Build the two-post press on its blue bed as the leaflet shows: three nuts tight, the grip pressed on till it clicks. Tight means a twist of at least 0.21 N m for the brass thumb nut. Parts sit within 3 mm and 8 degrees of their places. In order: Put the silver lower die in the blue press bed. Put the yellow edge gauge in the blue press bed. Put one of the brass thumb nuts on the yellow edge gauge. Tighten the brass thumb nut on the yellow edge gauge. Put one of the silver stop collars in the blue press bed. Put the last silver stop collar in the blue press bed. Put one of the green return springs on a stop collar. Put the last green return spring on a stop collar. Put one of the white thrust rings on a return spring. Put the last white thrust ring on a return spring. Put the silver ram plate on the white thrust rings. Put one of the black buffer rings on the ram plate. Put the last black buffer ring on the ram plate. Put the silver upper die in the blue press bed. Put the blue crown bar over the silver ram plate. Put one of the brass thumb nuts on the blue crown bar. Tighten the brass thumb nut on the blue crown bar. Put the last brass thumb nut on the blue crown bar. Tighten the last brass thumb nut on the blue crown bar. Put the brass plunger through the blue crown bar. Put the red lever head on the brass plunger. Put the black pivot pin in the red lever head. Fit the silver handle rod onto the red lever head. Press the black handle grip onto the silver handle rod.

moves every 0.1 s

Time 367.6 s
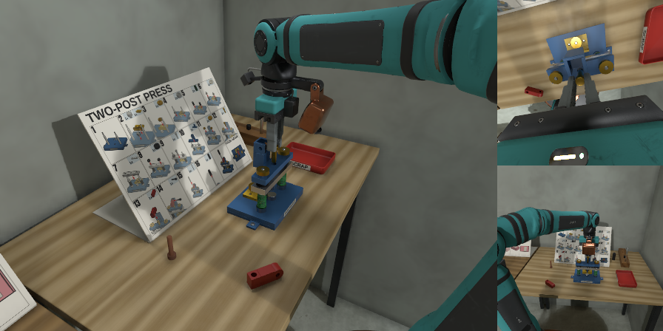C530 R516591428500600500549500587016

R501506500
R501509500
R501511500
R501511499
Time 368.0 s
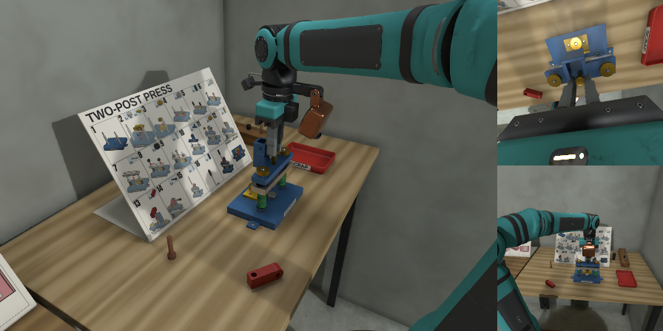C530 R517594428500600500549501587016

R501509499
hold
hold
hold
hold
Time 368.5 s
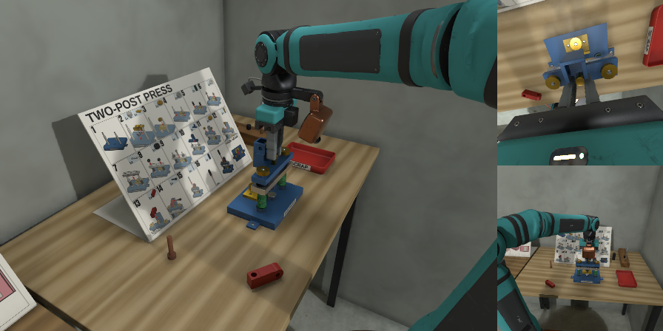C530 R517596428500600500549500587016

R501500499500500500515
R501500499500500500511
hold
hold
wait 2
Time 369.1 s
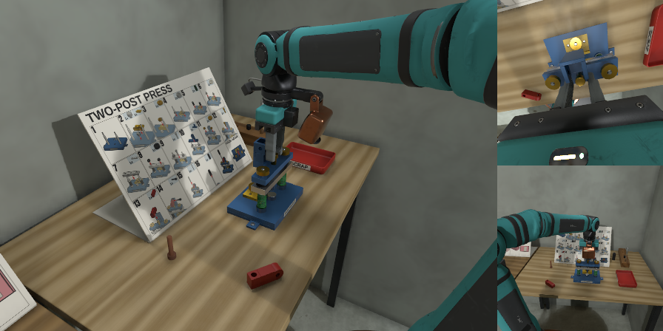C530 R517596428500600500549501587027

R500488500
R500478497500499500503
R498469483501493500500
R497468465500486500503
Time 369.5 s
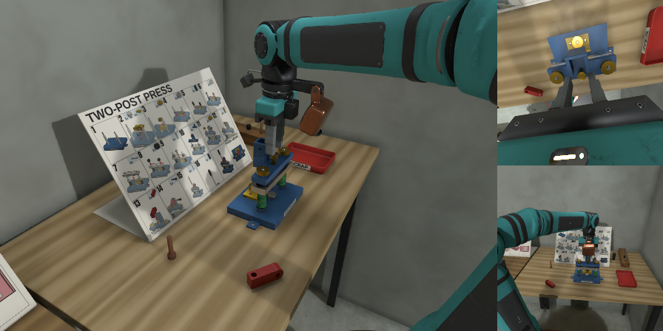C530 R516590426500600500546500589033

R494474447500480500500
R493484436500477500503
R492494431500476500500
R492502430500475500500
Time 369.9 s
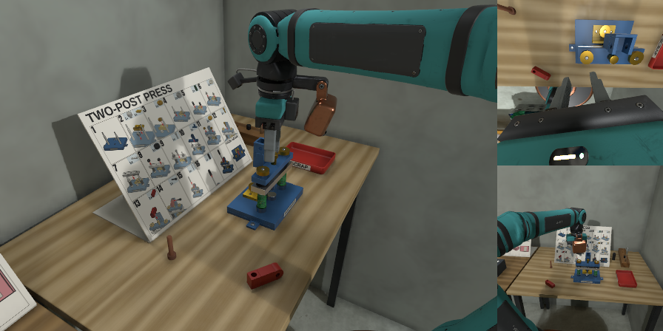C530 R513585407500600500524499597036

R493509431499475500500
R493516432499475501500
R493523434499475501500
R493530437499476501500
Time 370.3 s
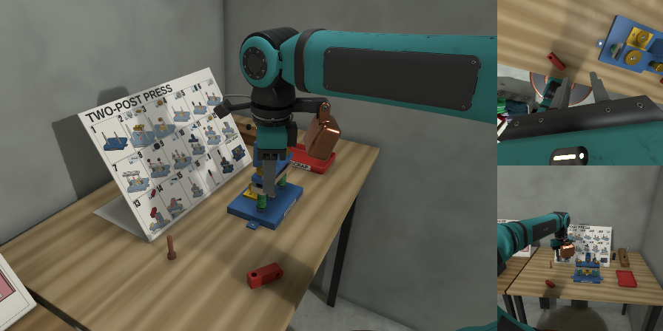C530 R511590386500600501497499600036

R494539443499476500500
R494547450499476500500
R496555460499475500500
R497559470499476501500
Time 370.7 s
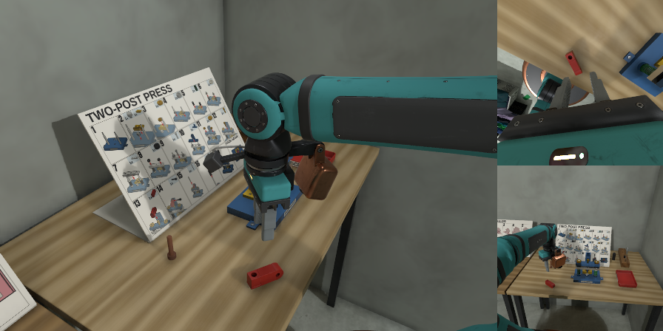C530 R509605371501600500471500596036

R499554481499480501500
R499544489500486501500
R500528495500492500500
R500515498500496500500
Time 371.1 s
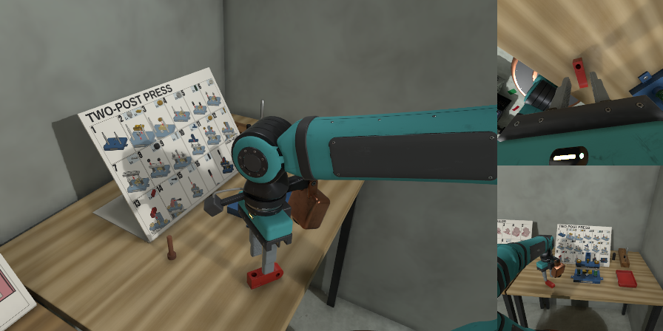C530 R508619367500600500456500590036

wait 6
R500499501
hold
hold
hold
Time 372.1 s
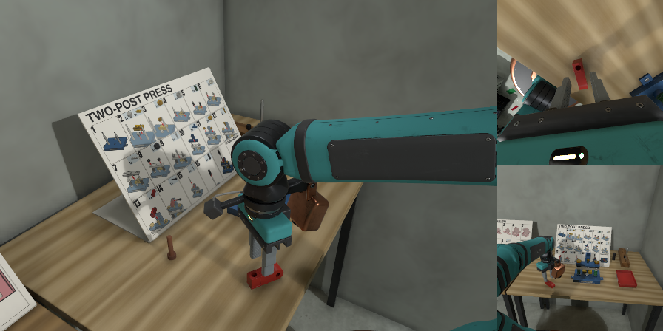C530 R508619367500600500456500590036

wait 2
R500511500
R500521500
R500527500
R500525500
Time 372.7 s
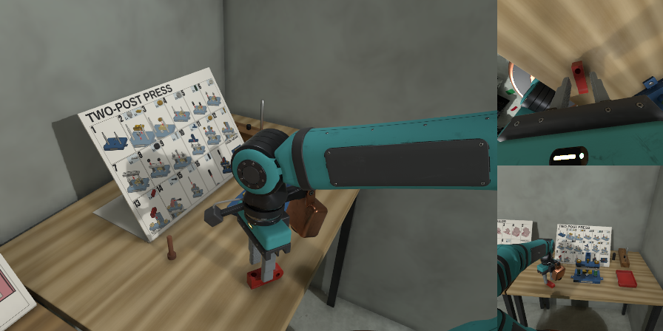C530 R508624367500600500456500590036

R501517500
R501509500
hold
R500501500500500500464
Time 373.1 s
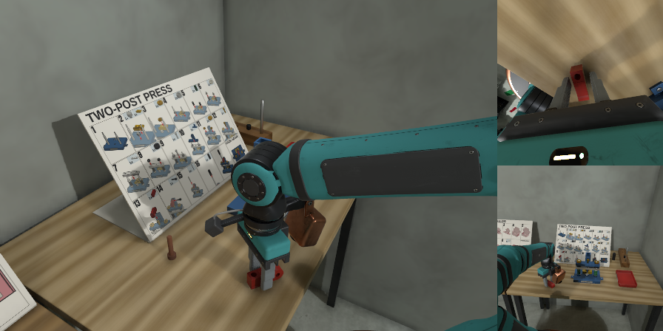C530 R508629367500600500456500590036

R500500500
hold
hold
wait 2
R501490500
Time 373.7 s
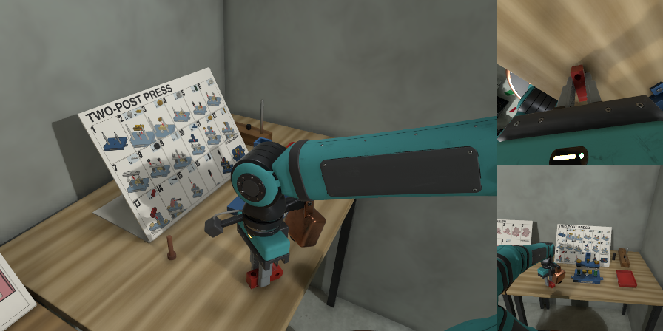C530 R508629367500600500456500590019

R501481500
R501468500
R500460500
R500461500
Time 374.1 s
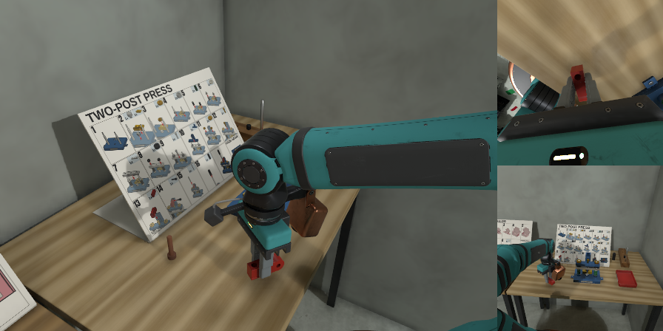C530 R508621367500600500456500590019

R500469500
R501481500
hold
hold
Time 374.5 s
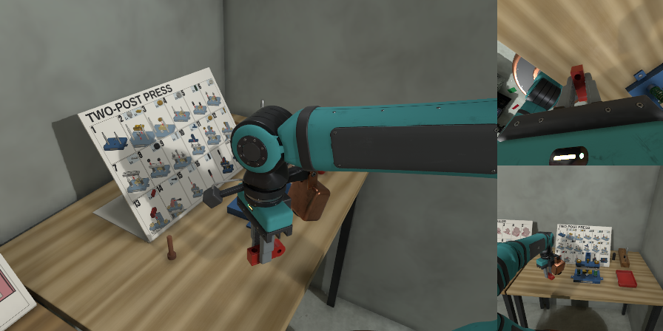C530 R508614367500600500456500590019

R500498500
hold
hold
R501495501500496500500
R501490503500492500500
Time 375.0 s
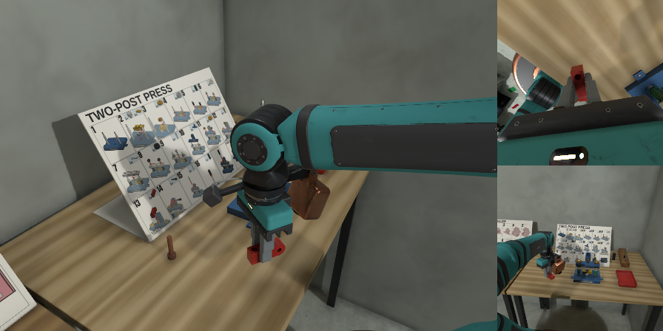C530 R508613367500600500454500589019

R502482507500486500500
R502476510500482500500
R502472513500478500500
R502471514500476500500
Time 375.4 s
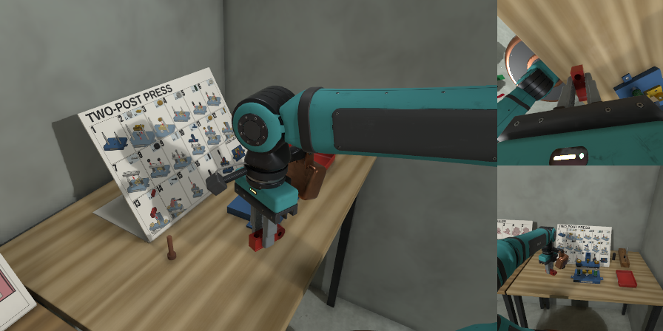C530 R508606370500600500437500578019

R502471516500475500500
R503471517500475500500
R503472519501475500500
R504472520501475500500
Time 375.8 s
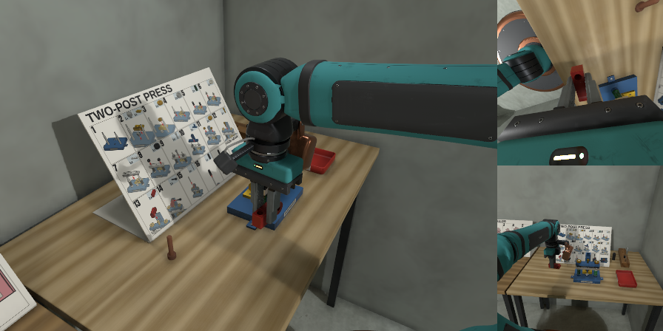C530 R509597376500600500419500558019

R504474521501475500500
R504474522500475500500
R504476523500475500500
R504476524500475500500
